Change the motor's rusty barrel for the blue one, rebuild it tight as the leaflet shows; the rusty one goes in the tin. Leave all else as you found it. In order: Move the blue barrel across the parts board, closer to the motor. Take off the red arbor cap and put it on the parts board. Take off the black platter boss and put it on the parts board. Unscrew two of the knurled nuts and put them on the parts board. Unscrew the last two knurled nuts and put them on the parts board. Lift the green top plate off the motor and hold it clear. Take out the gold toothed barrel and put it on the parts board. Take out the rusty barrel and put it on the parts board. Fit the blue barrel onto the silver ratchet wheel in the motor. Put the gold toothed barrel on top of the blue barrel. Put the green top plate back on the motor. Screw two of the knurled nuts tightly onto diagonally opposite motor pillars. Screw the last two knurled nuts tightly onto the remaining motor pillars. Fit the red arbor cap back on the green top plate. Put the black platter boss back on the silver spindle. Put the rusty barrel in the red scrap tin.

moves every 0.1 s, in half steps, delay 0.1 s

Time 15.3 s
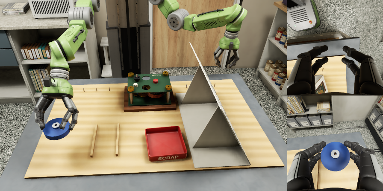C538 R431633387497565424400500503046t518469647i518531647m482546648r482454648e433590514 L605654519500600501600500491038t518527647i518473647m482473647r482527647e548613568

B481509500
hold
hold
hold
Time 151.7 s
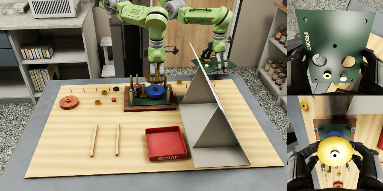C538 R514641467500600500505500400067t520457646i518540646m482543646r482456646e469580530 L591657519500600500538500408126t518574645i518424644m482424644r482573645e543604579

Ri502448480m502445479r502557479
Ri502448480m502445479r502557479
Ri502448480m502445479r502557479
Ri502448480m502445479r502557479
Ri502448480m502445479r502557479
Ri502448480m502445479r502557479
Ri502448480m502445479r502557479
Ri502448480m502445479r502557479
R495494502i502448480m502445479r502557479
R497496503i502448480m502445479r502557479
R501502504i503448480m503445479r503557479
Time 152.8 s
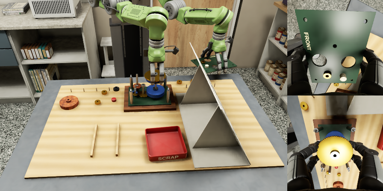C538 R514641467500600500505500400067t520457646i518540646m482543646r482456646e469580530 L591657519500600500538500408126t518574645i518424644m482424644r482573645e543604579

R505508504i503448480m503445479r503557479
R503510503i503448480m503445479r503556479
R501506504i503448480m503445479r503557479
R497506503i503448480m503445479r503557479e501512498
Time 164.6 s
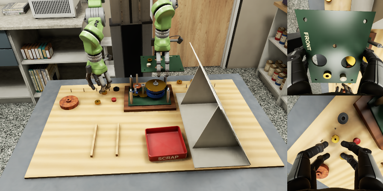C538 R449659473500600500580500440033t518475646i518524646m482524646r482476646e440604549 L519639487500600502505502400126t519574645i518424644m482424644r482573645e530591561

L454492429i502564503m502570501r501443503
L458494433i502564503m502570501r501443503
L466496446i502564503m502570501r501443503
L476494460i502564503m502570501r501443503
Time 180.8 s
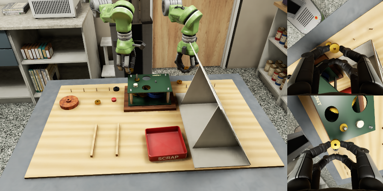C538 R482639481500600500471500404018t518484645i518518646m482505641r482496641e449590549 L548647493501600500584499446018t518515646i518481647m482496642r482506642e537597569

L412450472501504503500e483476464
L415464452501504503500e481482445
L426478432500504500500e478476427
R500500500 L437490417500504500500
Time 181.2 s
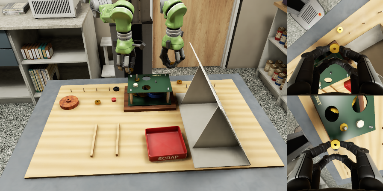C538 R482639481500600500471500404018t518484645i518518646m482505641r482496641e449591549 L531638485501600500583500444018t518515646i518481647m482496642r482506642e533592562

L458496407499504502500
L479498402
L498498402497504501500
L506498407
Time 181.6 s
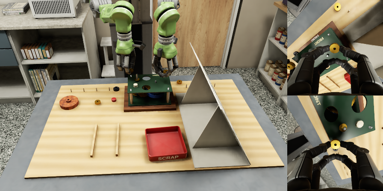C538 R481639480500600500471500404018t518484645i518518646m482505641r482496641e449591549 L523637465500600502581501442018t518515646i518481647m482496642r482506642e530586543

L509502425496502501500
L507508448496502501500
L505510472
L503504491
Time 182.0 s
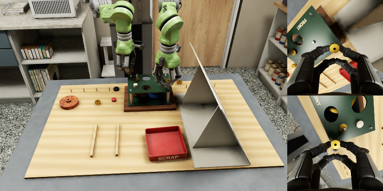C538 R482639480500600500471500404018t518484645i518518646m482505641r482496641e449591550 L524638450500600502580501440018t518515646i518481647m482496642r482506642e529580528

L502500501t500476488r500479488
hold
L499498502498500499500
hold
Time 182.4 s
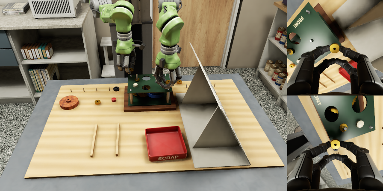C538 R482639481500600500471500404018t518484645i518518646m482505641r482496641e449591550 L524639450500600500580500440018t518516646i518481647m482496642r482506642e530580527

hold
Lm500520488r500480488
hold
R501502504 L499504502
R501512504 L501514498
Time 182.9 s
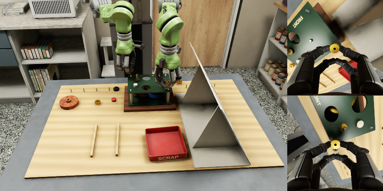C538 R482639480500600500471500404018t518484645i518518646m482505641r482496641e449591549 L524639449500600500580500440018t518516646i518481647m482496642r482506642e529580527

R501518504 L501518498
R499514502 L501512498
R499510502 L499508502
R499508502 L499508504
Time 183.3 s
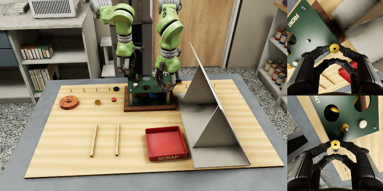C538 R482642481500600500471500404018t518484645i518518646m482505641r482496641e449592550 L524642449500600500580500440018t518516646i518481647m482496642r482506642e529581526

R501506504 L499508504
hold
hold
R500500500 Lt500474487i500537479m500522486r500478486
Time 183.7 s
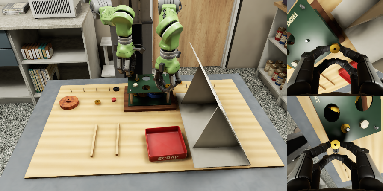C538 R482644481500600500471500404018t518484645i518518646m482505641r482496641e449593550 L524643448500600500580500440018t518516646i518482646m482496642r482506642e529581526

hold
R499498502
hold
hold
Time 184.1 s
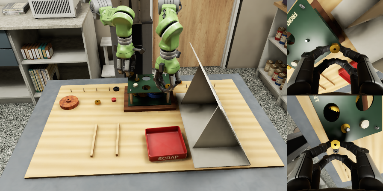C538 R482644481500600500471500404018t518484646i518518646m482505641r482496641e449593550 L524643448500600500580500440018t518516646i518482646m482496642r482506642e529581526

L499504504
L496504505
L497504503
L499504502
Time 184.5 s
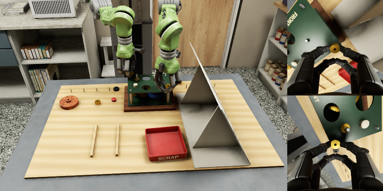C538 R482644481500600500471500404018t518484646i518518646m482505641r482496641e449593550 L524643448500600500580500440018t518516646i518482646m482496642r482506642e529581526

L504502501
L506502502
L506502502
L508502503
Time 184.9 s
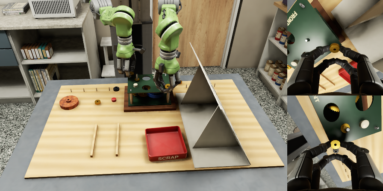C538 R482644481500600500471500404018t518484646i518518646m482505641r482496641e449593550 L524643448500600500580500440018t519516646i518481646m482496642r482506642e529581525

L507502504
L506502506
L506504506
L504504508
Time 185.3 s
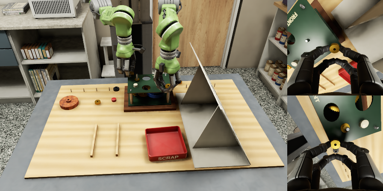C538 R482644481500600500471500404018t518484646i518518646m482505641r482496641e449593550 L524643448500600500580500440018t518515646i518481646m482496642r482506642e530581526

hold
L497504508
L496504505
L495506502
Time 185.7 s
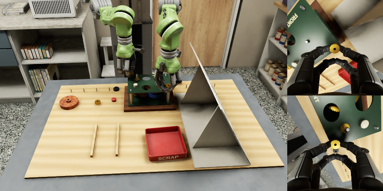C538 R482644481500600500471500404018t518484646i518518646m482505641r482496641e449593550 L525643449500600500580500440018t518516646i518481646m482496642r482506642e530581526

hold
L496496499
L499496497
L501496498
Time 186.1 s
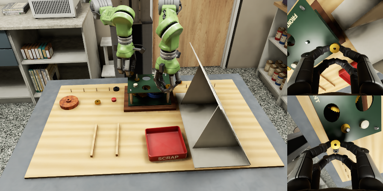C538 R482644481500600500471500404018t518484645i518518646m482505641r482496641e449593550 L524644449500600500580500440018t519516646i518481646m482496642r482506642e529582526

hold
hold
hold
hold
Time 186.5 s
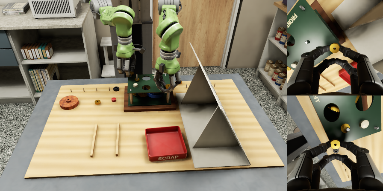C538 R482644481500600500471500404018t518484645i518518646m482505641r482496641e449593550 L524644449500600500580500440018t519515646i518481646m482496642r482506642e529582526

hold
L499498502
hold
hold
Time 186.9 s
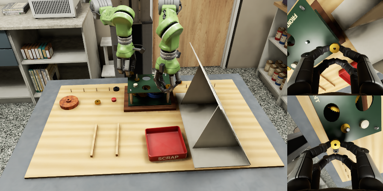C538 R482644481500600500471500404018t518484645i518518646m482505641r482496641e449593550 L524644449500600500580500440018t519516646i518481646m482496642r482506642e529582526

hold
L499498502
hold
Rm500465471r500536471 Lm500521486r500479486
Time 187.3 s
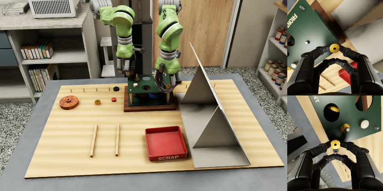C538 R482644481500600500471500404018t518484645i518518646m482505641r482496641e449593550 L524644449500600500580500440018t519516646i518481646m482496642r482506642e529582527

Rt500536478m500465472r500535471 Lm500520486r500480486
Rt500527486i500460477m500475482r500525482 Lt500482492i500528487m500514491r500486491
Rt500508497i500487496m500494496r500506496 Lt500495498i500509497m500502498r500497498
Rt500499500i500500501m500504500r500496500 Lt500501500i500499500m500497501r500503501
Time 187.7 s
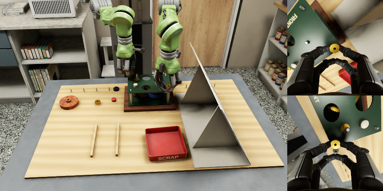C538 R482644481500600500471500404018t518484646i518518646m482505641r482496641e449593550 L524644449500600500580500440018t519516646i518481646m482496641r482506641e529582527

Rt500499500i500501500m500505500r500495500 Lt500501500i500499500m500496501r500504501
Rt500499499i500501499m500505500r500495500 Lt500502500i500499500m500496501r500505501
Rt500499499i500501499 Lt500502500i500499500
Rm500501500 Lt500503500i500498500m500497500
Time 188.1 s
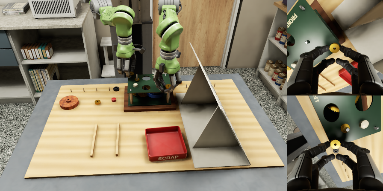C538 R482644481500600500471500404023t518481646i518521647m482510641r482491641e449593550 L524644449500600500580500440023t519518647i518478647m482492642r482510642e529582527

Rt500499500r500500501 Lt500502500m500499500
R495500502m500499501r500501501 L498500499t500501500m500498500r500501500
R480502508r500502500 L493500483i500501500m500493502r500505502
R468502508m500498500r500502500 L494500475i500502500m500491503r500507503
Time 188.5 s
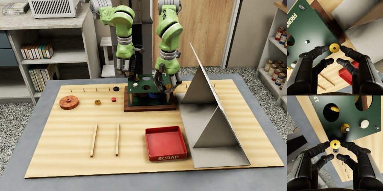C538 R481644481500600500471500404025t518480645i518521646m482511641r482490642e449593550 L524644449500600500580500440028t519520647i518477647m482490642r482512643e529582526

R472502497t500501500i500499500m500502501r500498501 L522498503m500492503r500507503
R491500482t500500501m500507503r500492503 L541500540m500495502r500505502
R532498475m500509504r500490504 L521500556500500500500i500504499
R561496481t500499501 L486498542i500509498m500499501
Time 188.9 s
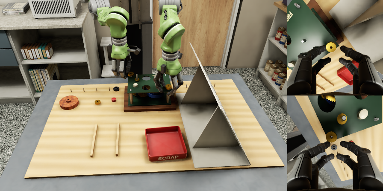C538 R476644479501600500471500404024t518481646i518521646m482512643r482489643e447593550 L527644449500600500580500440033t519521647i518472648m482481645r482519646e531582527

R563494507m500504502 L456500498
R532498530t502509498 L457502460i500501500
R479504542t501503499m500502500r500498500 L480500447
R441500530t500500499m500501500 L517500463
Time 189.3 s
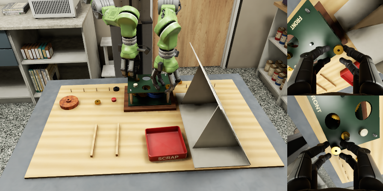C538 R487644481500600500471500404025t518479647i518520646m482519646r482481646e451592548 L522644450500600500580500440030t519526648i518480646m482480646r482520646e528582527

R439500500t500499500i500498500m500501500 L542496508
R469500474i500493499 L544494549m500499500
R521496463 L518498563
R560496474i500499500 L485498544i500509498
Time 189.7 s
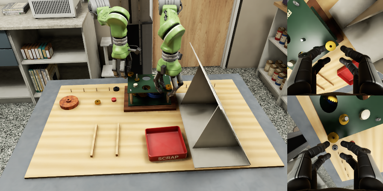C538 R476645480501600500471500404026t519479646i518522647m482520646r482480646e447593551 L526644448500600500580500440033t519521647i518472648m482480646r482520646e531582527

R564496505 L459500497i500504499
R532500530t501508498 L458504456i500501500
R478504541 L481500445
R439500530t500501500m500501500e470516538 L514498465e501480473
